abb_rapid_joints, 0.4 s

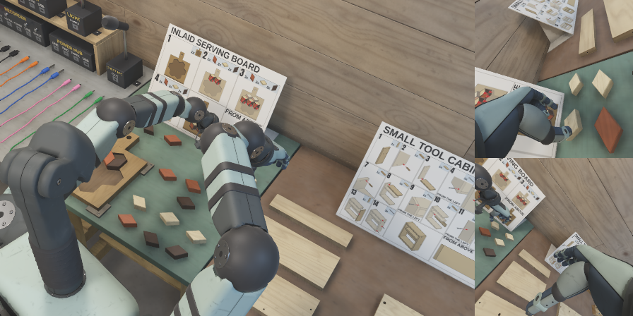R joints 156 12 57 92 63 -27 -11, 504 -62 335, 0 0 -100, 100 0 0, 81, tips 13 -10 103, 18 89 104, 3 90 105, -11 90 102. L joints 114 6 -6 56 -29 -24 -20, 686 189 62, 0 -1 -100, -84 54 0, 24, tips 13 -14 104, 13 -65 105, 6 -36 62, -9 -34 55. Torso joints 688. Base. Camera -114 -440 1145, 55 40 -73, 67 -73 10
T_ROB_R: MoveAbsJ [155.8,11.6,57.3,92.3,62.5,-27.0,-10.9], vmax, fine, tool0;
T_ROB_R: g_MoveTo 80.6;
T_ROB_R: Set_thumb [12.5,-10.3,103.3];
T_ROB_R: Set_index [17.8,89.0,104.3];
T_ROB_R: Set_middle [3.3,89.6,105.3];
T_ROB_R: Set_ring [-10.6,89.9,102.2];
T_ROB_L: MoveAbsJ [113.6,5.9,-5.9,56.2,-28.7,-23.7,-20.1], vmax, fine, tool0;
T_ROB_L: g_MoveTo 24.3;
T_ROB_L: Set_thumb [13.0,-13.7,104.4];
T_ROB_L: Set_index [12.7,-64.7,105.5];
T_ROB_L: Set_middle [5.6,-36.4,62.1];
T_ROB_L: Set_ring [-8.7,-33.5,55.1];
Set_torso [687.7];
Set_base [0.0,0.0,0.0];

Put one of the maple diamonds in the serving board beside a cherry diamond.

T_ROB_L: MoveAbsJ [109.8,6.2,-5.9,55.3,-28.3,-20.5,-21.1], vmax, fine, tool0;
T_ROB_L: g_MoveTo 24.2;
T_ROB_L: Set_thumb [13.1,-13.2,104.4];
T_ROB_L: Set_index [12.8,-64.9,105.4];
T_ROB_L: Set_middle [5.6,-36.3,61.6];
T_ROB_L: Set_ring [-8.7,-33.5,55.2];
